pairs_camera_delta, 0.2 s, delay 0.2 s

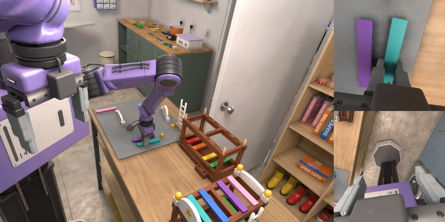R -191 29 382, -10 84 54, -49 43 -76, 94. L -115 164 1151, -9 83 54, 45 52 -72, 21. Base. Camera 793, 10 -84 -54

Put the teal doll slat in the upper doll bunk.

R: position x=+0 y=+0 z=+0 | L: position x=+2 y=-13 z=-8 grip=-9 | base forward=+0 left=+0 turn_left=+0.0
